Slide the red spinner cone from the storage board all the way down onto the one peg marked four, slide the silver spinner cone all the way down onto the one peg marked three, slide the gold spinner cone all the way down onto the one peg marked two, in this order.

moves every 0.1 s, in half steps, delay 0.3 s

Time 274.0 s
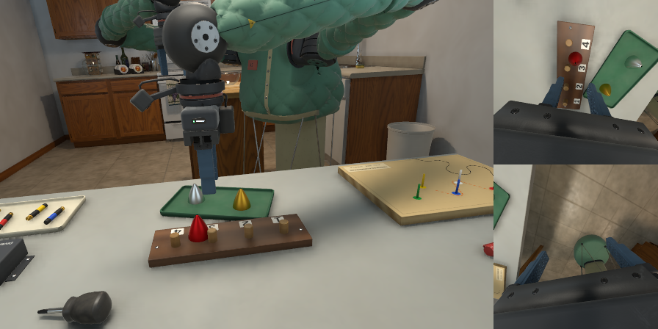C520 R445511486500600500429500571110e366470583 L480549364501600500499500600045e588464429

hold
hold
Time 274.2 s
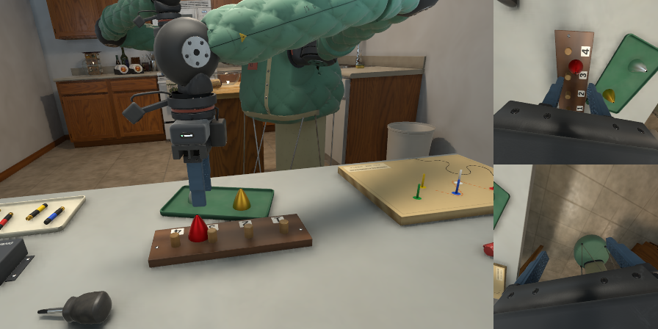C520 R445511486500600500429500571110e366470583 L477552363500600500504500600045e584467428

hold
hold
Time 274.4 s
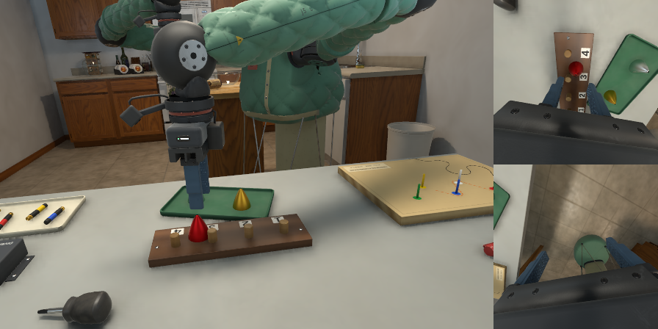C520 R445510486500600500429500571110e366470584 L476552363500600500505500600045e583468428

hold
L501496504
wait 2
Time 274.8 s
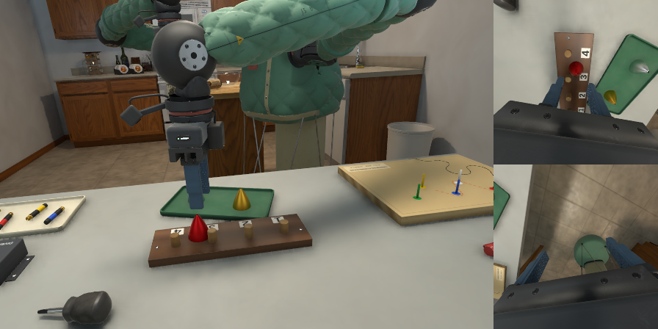C520 R445511486500600500429500571110e366470584 L476552363500600500505500600045e583468428

L502492506
hold
L501492504
hold
